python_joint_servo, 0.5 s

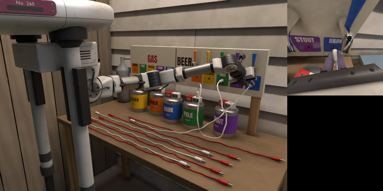R joints 0 85 71 71 149 72 -82, 942 -391 291, 82 -19 -54, 2 -93 37, 14. Torso joints 642. Base. Camera -215 -724 539, 71 65 -27, 67 -74 -1
arm.servo_j([0.009, 1.476, 1.241, 1.231, 2.594, 1.249, -1.437])
arm.gripper.move(0.014)
torso.move(0.642)
base.move(0.000, 0.000, 0.000)

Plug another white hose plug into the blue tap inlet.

arm.servo_j([0.019, 1.481, 1.238, 1.190, 2.587, 1.225, -1.418])
arm.gripper.move(0.000)
